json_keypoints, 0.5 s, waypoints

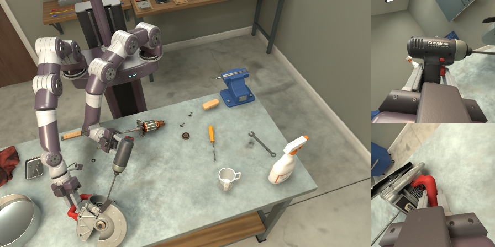R 675 -284 967, 59 10 -80, -33 -88 -35, 22. L 546 -38 1070, 80 59 8, 44 -49 -75, 51. Base. Camera 1210 42 2007, -60 16 -78, 30 95 -3
{"right": {"points": [603.6, -295.9, 1063.0, 681.6, -265.7, 974.4, 667.7, -302.6, 959.6]}, "left": {"points": [449.7, -109.0, 1059.9, 561.4, -55.1, 1043.3, 530.1, -20.4, 1096.6]}, "base": [0.0, 0.0, 0.000]}

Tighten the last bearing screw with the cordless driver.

{"right": {"points": [602.8, -295.8, 1063.5, 676.5, -274.1, 970.8, 670.1, -291.8, 963.7]}, "left": {"points": [453.2, -112.2, 1057.0, 563.3, -56.9, 1043.4, 536.3, -26.4, 1090.4]}, "base": [0.1, 0.1, 0.000]}
